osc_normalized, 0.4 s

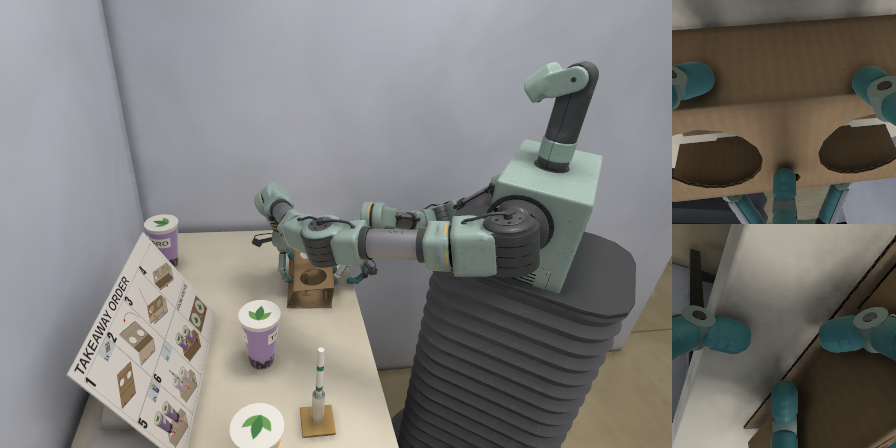R 489 12 812, 30 19 -93, 78 52 36, 45, tips 0 -30 132, 27 16 133, -26 15 132. L 586 80 867, -20 -25 -95, 87 -49 -6, 95, tips 0 55 147, 50 -27 146, -48 -27 147. Base. Camera -7 986 1677, 40 -75 -52, -87 -50 5

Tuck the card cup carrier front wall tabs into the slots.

[0.006, -0.005, 0.000, 0.007, -0.004, 0.008, 0.32, 0.000, 0.000, 0.000, -0.009, -0.002, -0.002, -0.011, 0.000, 0.003, -0.001, 0.001, -0.035, 0.014, -0.021, 0.000, -0.13, 0.000, 0.009, -0.001, 0.018, -0.004, -0.002, -0.015, -0.010, -0.002, 0.000, 0.000, 0.000]
